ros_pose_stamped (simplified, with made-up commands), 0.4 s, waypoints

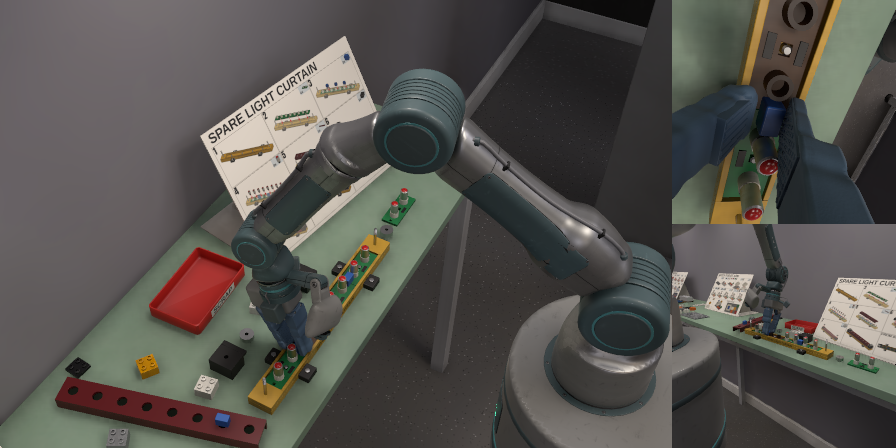R 517 88 36, -28 1 -96, -96 8 28, 21. Base. Camera 75 899 1276, 30 -64 -71, -91 -42 0
pose: {position: {x: 0.5171, y: 0.0878, z: 0.0357}, orientation: {x: 0.672, y: -0.727, z: -0.101, w: 0.098}}
gripper: {position: 0.0207}
base: {forward: 0.0000, left: 0.0000, turn_left: 0.000}

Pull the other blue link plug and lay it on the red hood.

pose: {position: {x: 0.5173, y: 0.0878, z: 0.0355}, orientation: {x: 0.672, y: -0.727, z: -0.100, w: 0.098}}
gripper: {position: 0.0000}
base: {forward: 0.0001, left: 0.0001, turn_left: 0.000}
